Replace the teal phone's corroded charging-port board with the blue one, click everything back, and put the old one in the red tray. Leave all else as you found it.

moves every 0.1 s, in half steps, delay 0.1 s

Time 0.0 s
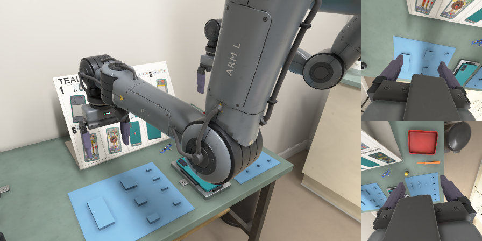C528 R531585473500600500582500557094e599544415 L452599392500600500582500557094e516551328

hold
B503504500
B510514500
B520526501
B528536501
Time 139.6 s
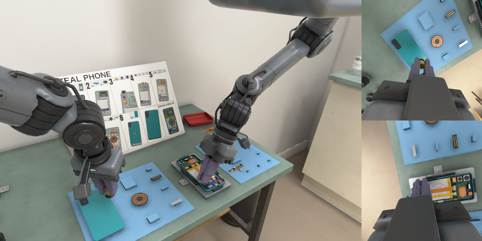C528 R519622387464590475443501582006e601530449 L460608360505597526599500483014e419499288

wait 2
R500504500
R500506500
R500508500
R500508500
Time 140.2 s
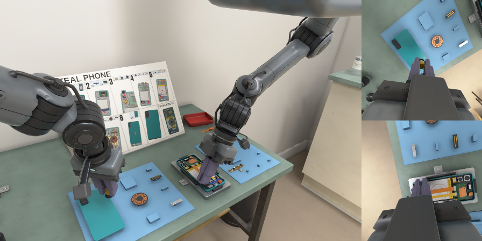C528 R519623387464590475443501582006e601530449 L460608360505597526599500483014e419499288

R500508500
R500506500501502502500
R500502500
R500502500500500500500
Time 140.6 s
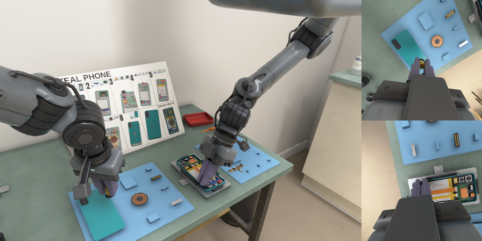C528 R519624387463590475444500583006e601531448 L460608360505597526599500483014e419499288

hold
hold
R500500500500500500510
R500500500500500500507
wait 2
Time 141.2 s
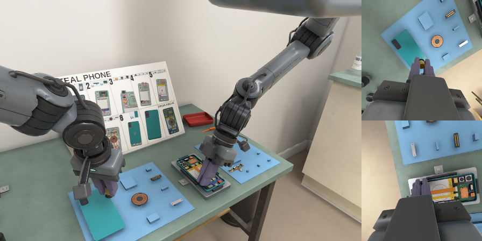C528 R519624387464590475444501583006e601531448 L460608360505597526599500483014e419499288

hold
R500502503
R500500503
R501494502
R498488501
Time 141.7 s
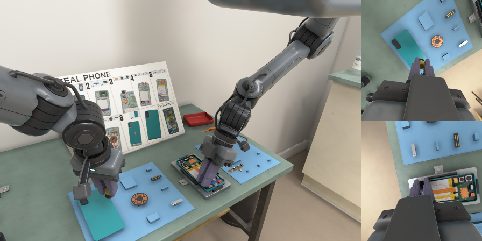C528 R519624387464590475444501583013e601531448 L460608360505597526599500483014e419499288

R492492506
R485500511500498500500
R489506508
R495510506
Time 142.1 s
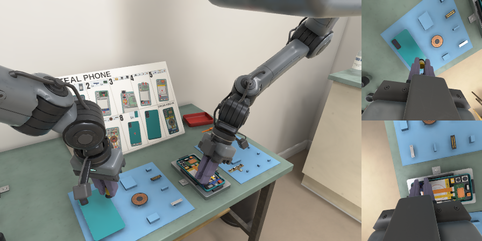C528 R517623389464590475443500582013e600530449 L460608360505597526599500483014e419499288

R500510503
R500508500501500502500
hold
hold
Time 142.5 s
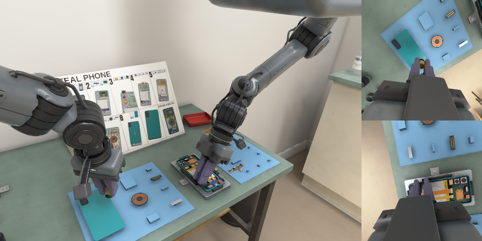C528 R517624389463590475443500582013e600530449 L460608360505596526599500483014e419499288

hold
R497496502502500499528
R491486501502504499500
R478476504500520500500
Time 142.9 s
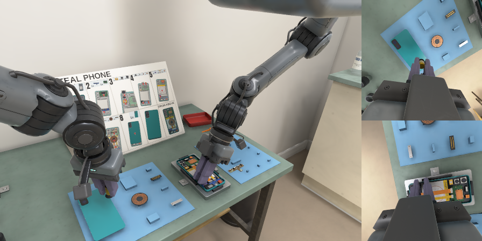C528 R516623389464590475443500582013e599530449 L460608360505597526599500483014e419499288

R467476506499534498500
R460486509499548498500e493516480
R455496510499558498500e491524470
R458500510500562497500e489530461
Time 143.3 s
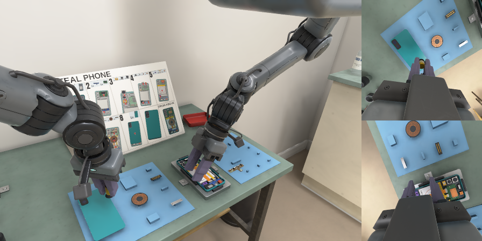C528 R509619391459590486470501595041e598534444 L460608360505597526599500483014e419499288

R461500511500560497500e485530459
R459500512500560497500e481530457
R459500512500562497500e473528456
R461500511499562498500
